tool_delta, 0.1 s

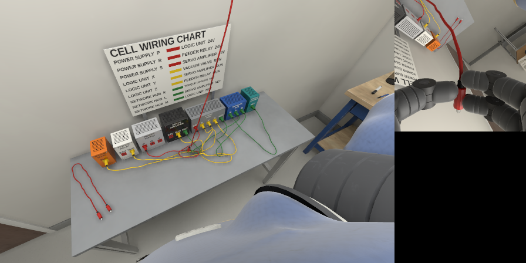R 61 64 507, -64 70 -31, -8 -46 -89, 3, tips 0 -14 159, 15 10 161, -15 14 161. Base. Head -26 52. Camera 828, 0 79 62, 100 0 0

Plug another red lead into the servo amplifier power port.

R500500500500500500497t500512493i500490494m500489494 B500500500 E500500
